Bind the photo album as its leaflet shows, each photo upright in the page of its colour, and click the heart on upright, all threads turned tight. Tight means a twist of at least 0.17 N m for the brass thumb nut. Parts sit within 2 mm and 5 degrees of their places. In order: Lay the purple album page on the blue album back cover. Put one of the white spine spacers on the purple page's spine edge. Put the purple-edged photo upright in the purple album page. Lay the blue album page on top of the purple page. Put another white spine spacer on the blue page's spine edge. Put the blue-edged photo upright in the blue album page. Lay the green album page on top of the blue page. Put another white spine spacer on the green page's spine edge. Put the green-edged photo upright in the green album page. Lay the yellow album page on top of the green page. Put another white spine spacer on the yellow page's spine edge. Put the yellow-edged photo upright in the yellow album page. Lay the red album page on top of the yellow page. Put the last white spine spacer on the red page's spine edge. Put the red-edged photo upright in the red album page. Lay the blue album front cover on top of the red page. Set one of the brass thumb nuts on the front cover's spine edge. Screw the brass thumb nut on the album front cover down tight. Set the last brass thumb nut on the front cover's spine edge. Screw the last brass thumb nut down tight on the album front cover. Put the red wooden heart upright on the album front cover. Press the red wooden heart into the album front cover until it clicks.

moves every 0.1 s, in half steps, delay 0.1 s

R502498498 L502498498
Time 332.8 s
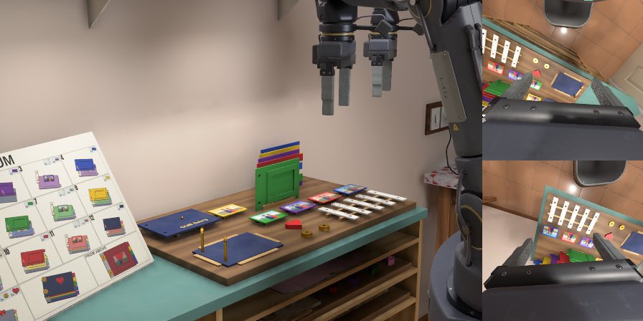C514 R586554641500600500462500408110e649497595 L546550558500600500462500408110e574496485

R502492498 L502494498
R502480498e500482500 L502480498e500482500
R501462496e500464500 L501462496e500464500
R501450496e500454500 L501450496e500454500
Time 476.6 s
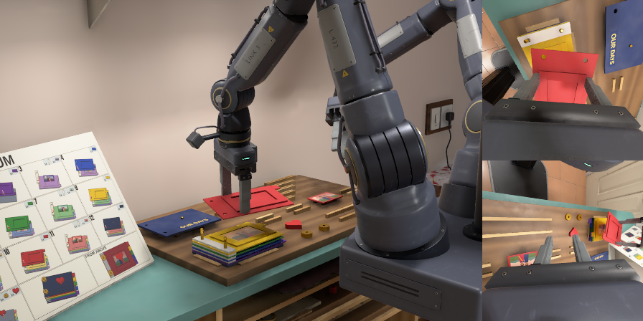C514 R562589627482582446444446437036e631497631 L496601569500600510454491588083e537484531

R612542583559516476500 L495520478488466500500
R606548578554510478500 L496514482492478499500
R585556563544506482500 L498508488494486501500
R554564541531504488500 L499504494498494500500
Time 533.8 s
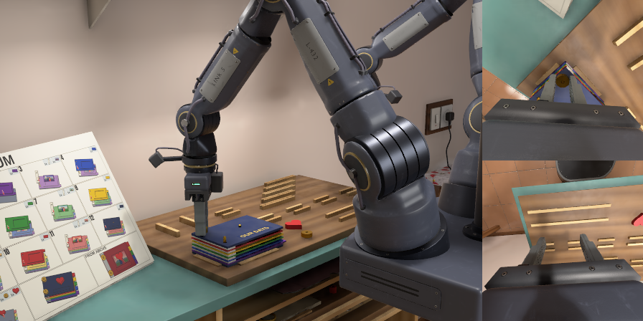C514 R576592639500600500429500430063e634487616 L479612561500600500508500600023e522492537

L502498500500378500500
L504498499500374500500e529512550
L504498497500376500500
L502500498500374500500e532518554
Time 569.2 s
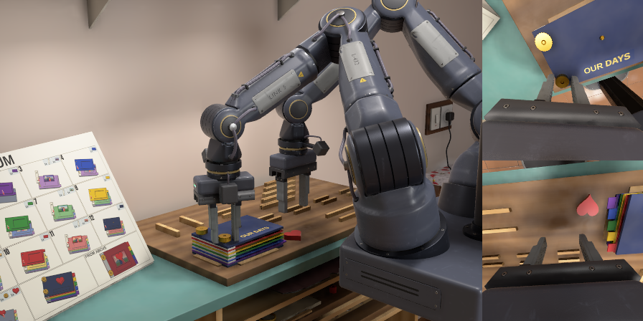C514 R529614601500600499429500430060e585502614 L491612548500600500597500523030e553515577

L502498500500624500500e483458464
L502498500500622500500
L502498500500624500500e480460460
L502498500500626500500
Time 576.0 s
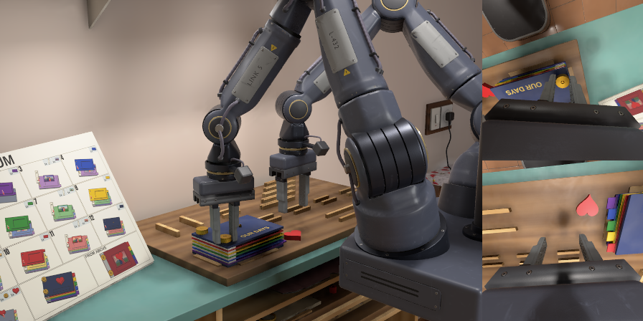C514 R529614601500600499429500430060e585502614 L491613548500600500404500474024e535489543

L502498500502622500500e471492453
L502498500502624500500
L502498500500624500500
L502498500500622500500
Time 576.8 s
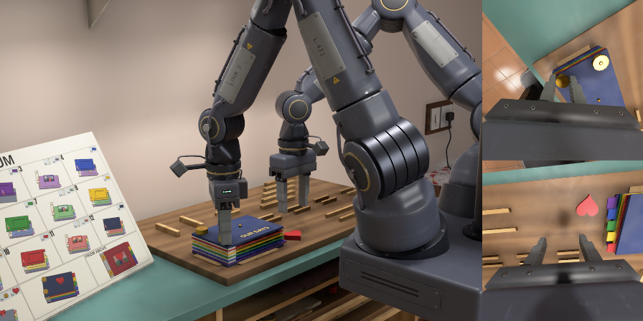C514 R529614601500600499429500430060e585502614 L491613548500600500496500600024e524487524

hold
hold
hold
L502498500500450500510
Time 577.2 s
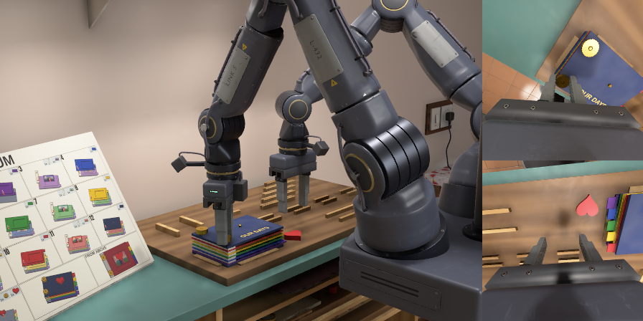C514 R529614601500600499429500430060e585502614 L491613548500600500528500596024e522487521

L502498500500400500507e519498532
L502498500500376500500
L502498500500378500500
L504498499500378500500e524500545
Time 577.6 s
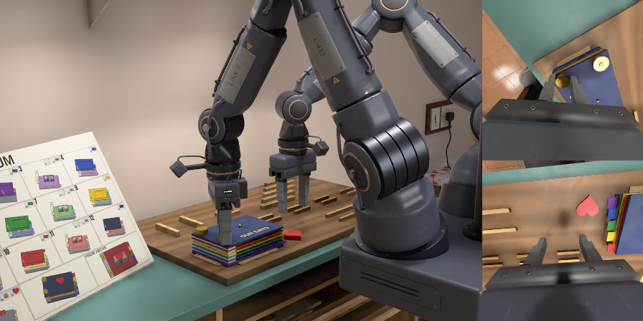C514 R529614601500600499429500430060e585502614 L491613548500600500471500596033e525487526

L504498499500374500500
L502498500498376500500
L502500498498376500500
L502500500500376500500e530512554
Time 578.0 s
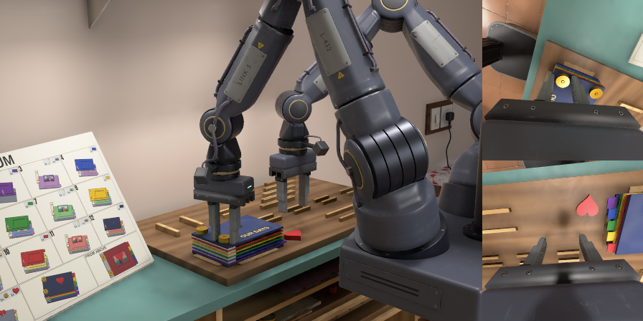C514 R529614601500600499429500430060e585502614 L491613548500600500408500538031e530487535

L504498499500376500500
L502498500500376500500
L502498498500378500500e528522557
L502500498500378500500
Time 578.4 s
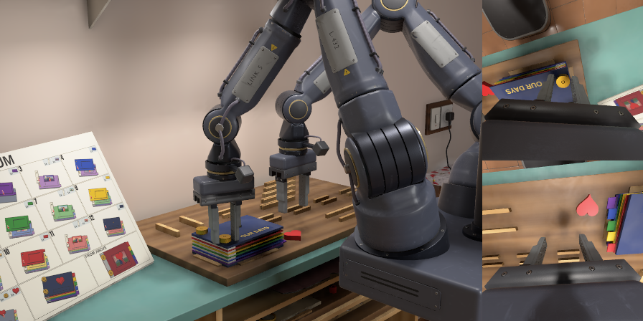C514 R529614601500600499429500430060e585502614 L491613548500600500413500451031e537490545

L502500500500378500500
L502500500500376500500e529536561
L502498498500376500500
L502498498500378500500
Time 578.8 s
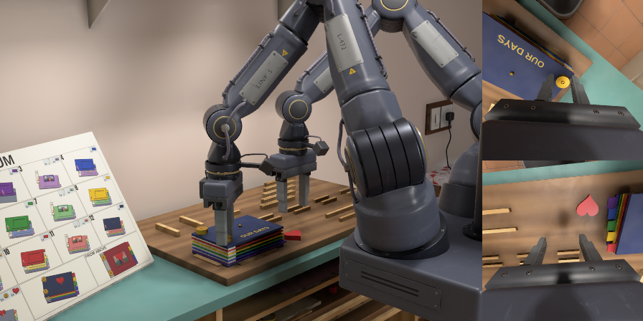C514 R529614601500600499429500430060e585502614 L491613548500600500484500401031e543496558

L502500500500376500500e524544553
L502500500500376500500
L502500500500376500500e521550550
L502498498502376500500
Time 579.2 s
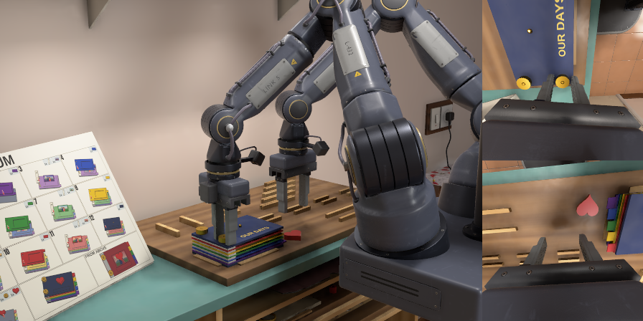C514 R529614601500600499429500430060e585502614 L491613548500600500567500425031e549505569

L502498498500376500500e515548538
L502498498500376500500
L502500500500394500469e512542531
L502500498500474500500
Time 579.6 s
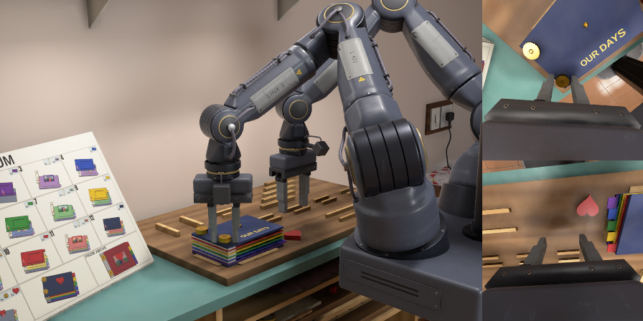C514 R529614601500600499429500430060e585502614 L491613548500600500600500505031e552514576

L502500498500564500500
L502498498500614500500e488458469
L502498500500626500500
L502498500500628500500e483456462
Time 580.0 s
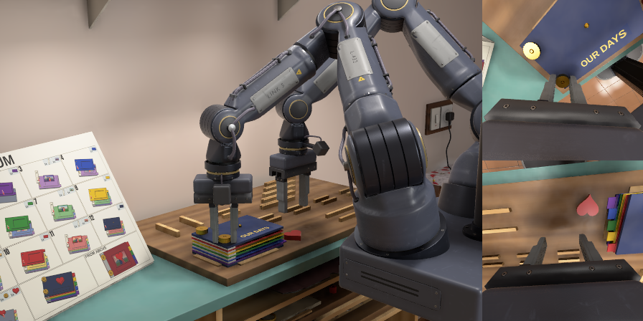C514 R529614601500600499429500430060e585502614 L491613548500600500599500484024e552512575

L502498500502624500500
L502498500502624500500e476458457
L502498500502624500500
L502498500500626500500
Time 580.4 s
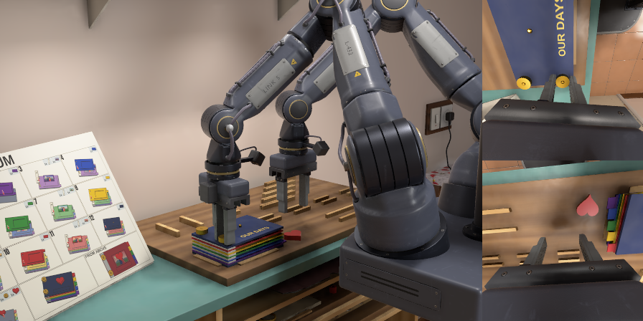C514 R529614601500600499429500430060e585502614 L491613548500600500548500413024e547503566

L504498499500624500500e473462447
L504498499500624500500
L502498500500624500500e470470446
L502498500502626500500
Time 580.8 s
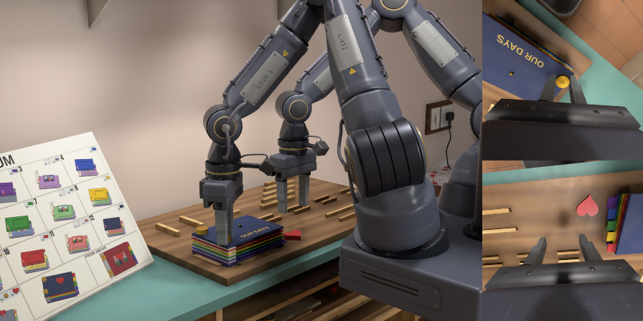C514 R529614601500600499429500430060e585502614 L491613548500600500462499407024e542494555

L502498500502626498500e468478444
L502498500500622500500
L502496500500622500500
L502496500502620500500
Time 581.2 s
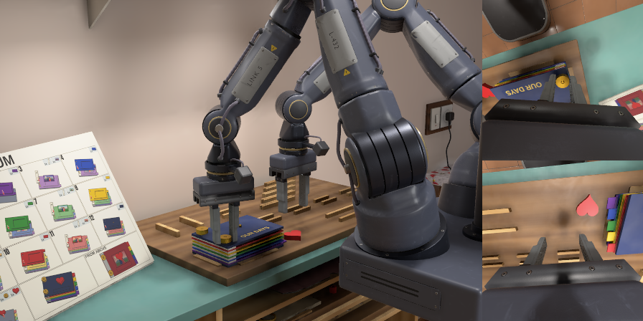C514 R529614601500600499429500430060e585502614 L491613548500600500404500474024e536489544

L502496500502622500500e471490453
L502496500502624500500
L502496500500624500500
L502496500500624500500
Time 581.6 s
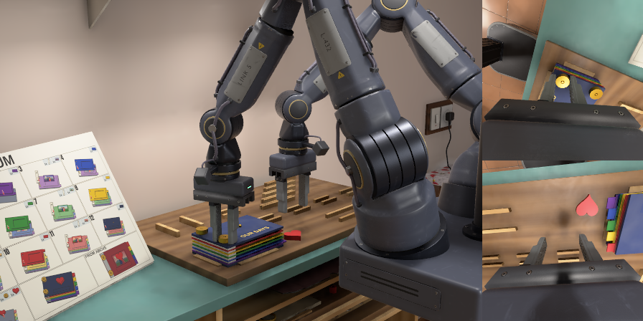C514 R529614601500600499429500430060e585502614 L491613548500600500418500557024e529487533

L504498499502624500500e478500461
L504498499502622500500
L504496499500614502500
L502496500500576502500
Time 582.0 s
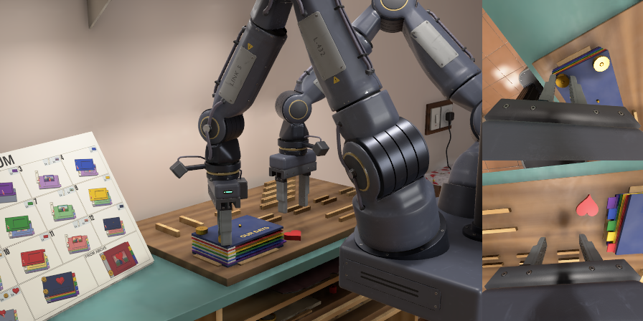C514 R529614601500600499429500430060e585502614 L491613548500600500493500600024e524487525

L502496500500530500500
L502498500500496500500
hold
hold
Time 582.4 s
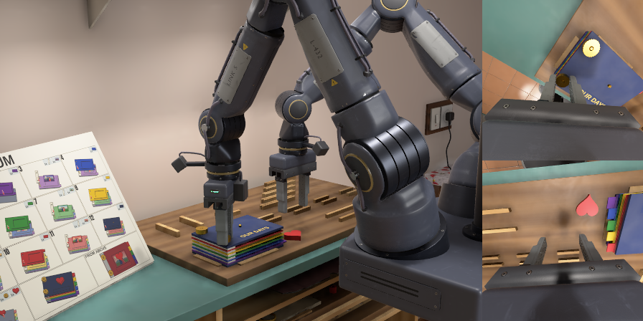C514 R529614601500600499429500430060e585502614 L491613548500600500525500597023e523487522

hold
hold
L504498499500508500500
L504498499500518500500
L502498500500516500500
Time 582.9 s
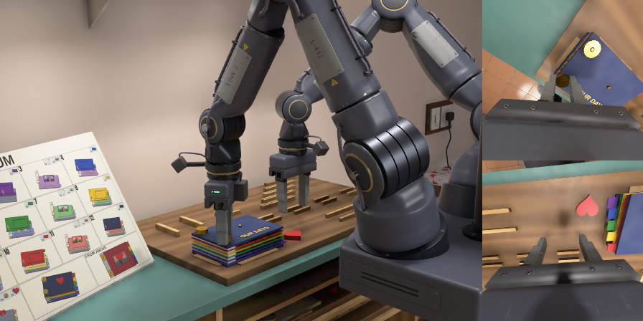C514 R529614601500600499429500430060e585502614 L491613548500600500524500597023e523487522

hold
L502498500
hold
R501498496500500500490
R501498478500504500500
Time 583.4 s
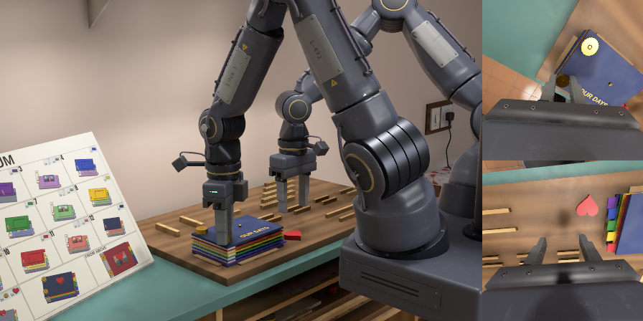C514 R529614601500600499429500430060e585502614 L491613548500600500530500595023e522487521

R500498456500508500500
R499500436500512500500
R498500428500514500500
R497498438500512500500
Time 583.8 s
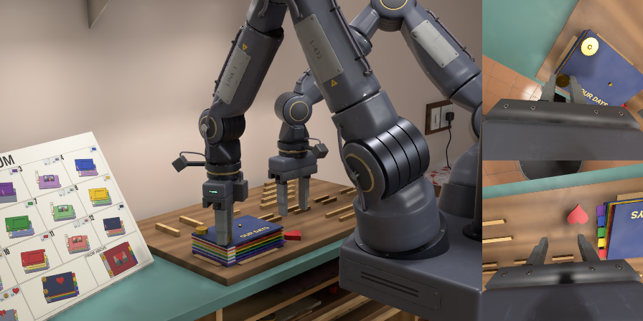C514 R528614593500600500425500434050e583501609 L491613548500600500531500595023e522487521

R500498458500508502500
R501500480
hold
hold
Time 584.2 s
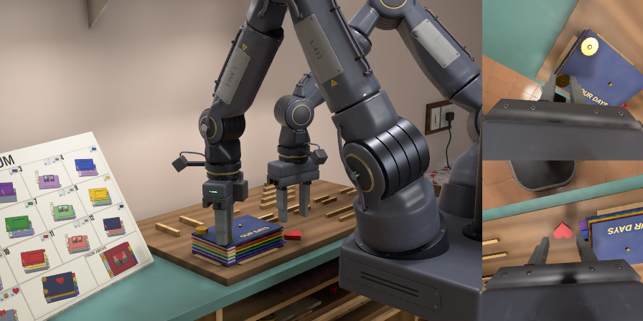C514 R528614583500600500421500439050e581500603 L491613548500600500531500595023e522487521

R502498500500500500500
L502498500500502502511
hold
hold
hold
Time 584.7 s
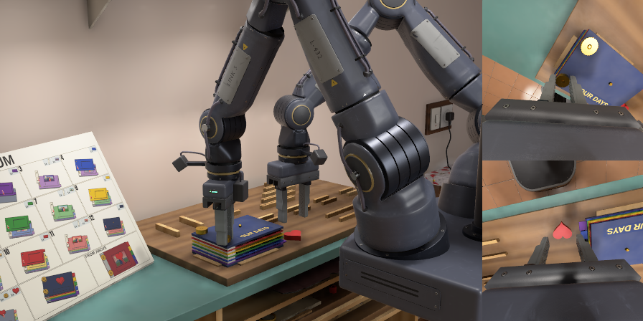C514 R527614583500600500421500439050e581501603 L491613548499600500531500595030e522487521

L504494499
L504478497
R502502500 L501456490500498500500
R502516500 L490434473500490500500
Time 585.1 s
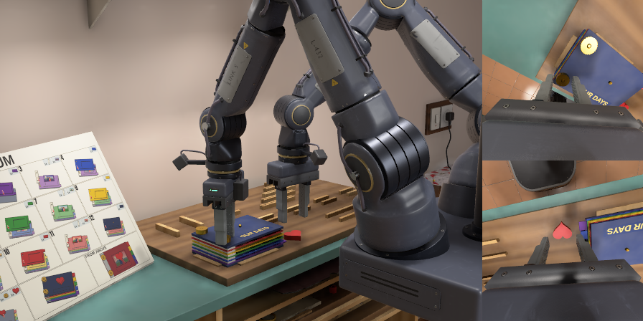C514 R527614583500600500421500439050e580501603 L491611548499600500532500595034e524486520

R502532500 L481422450500478500500
R502536500 L472420427500458500500
R502534500500502500500 L465422408500442500500
R502524502 L462426400500434498500
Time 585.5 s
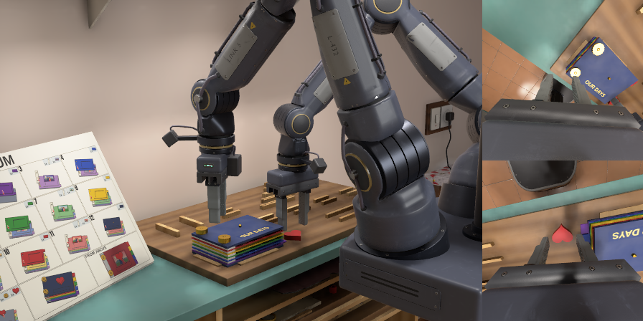C514 R527619583500600500421500439050e577503602 L487596538499600500516500599034e531482504

R502518502500500500500 L464430402500434498500
R502510500 L468440416498444500500
R504504499500500500460 L474450431498458500500
R502500500500500500460 L483466452498472500500
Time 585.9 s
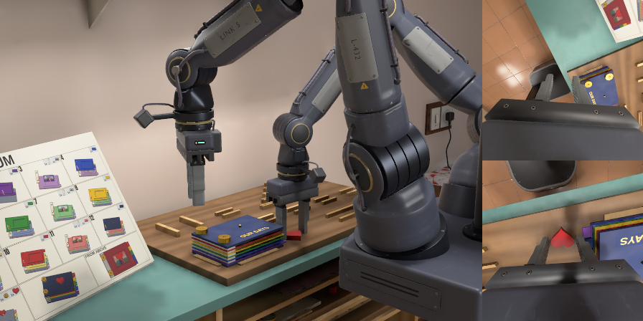C514 R527624583500600500421500439050e575506602 L479582519500600501472499596034e539482488

R502500500500500500460 L489476467498484500500
L496486484500492500500
R504498499500500502460 L501494494
R504498499500500502490
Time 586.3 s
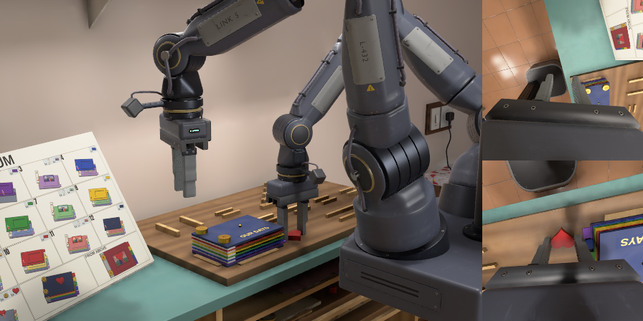C514 R527624583500600500421500439042e575506602 L476577511500600500458500591034e541482484

R502498500500500500490
R502498500500500500490
hold
hold
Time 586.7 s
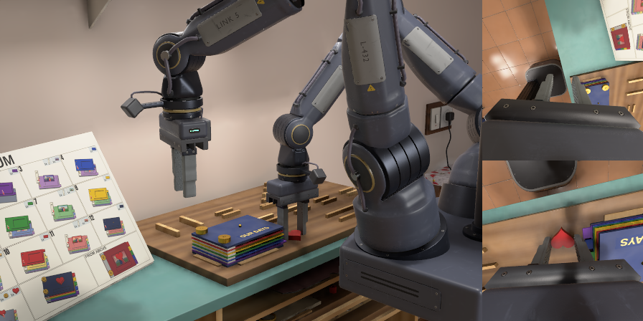C514 R527624583500600500421500439042e575506602 L476577511500600500458500591034e541482484

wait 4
R502500502
L504498501
hold
R504498499
hold
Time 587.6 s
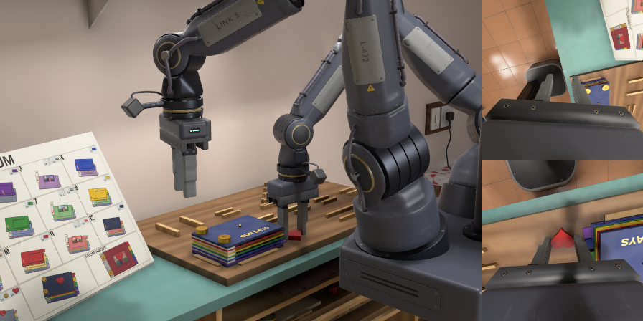C514 R527624583500600500421500439042e575506602 L476577511500600500458500591034e541482484

hold
R502480500
R502460500
R500434498500498500500
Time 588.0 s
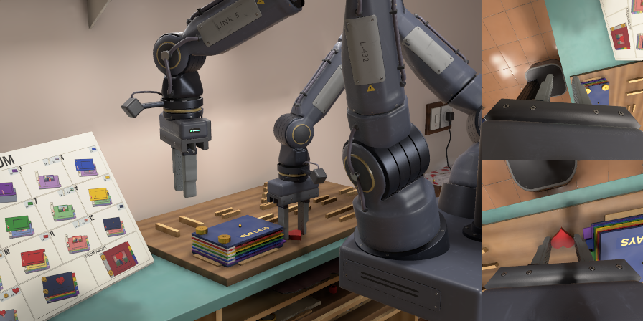C514 R527623583500600500421500439042e576505602 L476577511500600500458500591034e541482484

R494422497500494500500
R464428485500492500500e510490501
R431446471500490500500e478516489
R410472462500490500500e450538477
